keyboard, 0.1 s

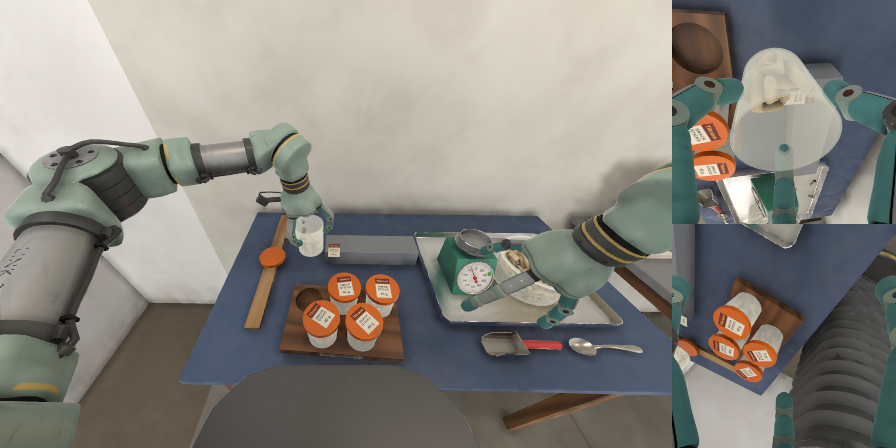R 292 345 227, -22 95 21, -13 18 -97, 142, tips 0 -83 146, 71 41 147, -71 41 146. L -72 399 447, 9 99 15, -50 -8 86, 70, tips 0 42 146, 38 -21 146, -38 -22 146. Base. Head 0 40. Camera 1368, 0 65 76, 100 0 0

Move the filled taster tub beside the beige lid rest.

L> x15 B 3 14 -0.4
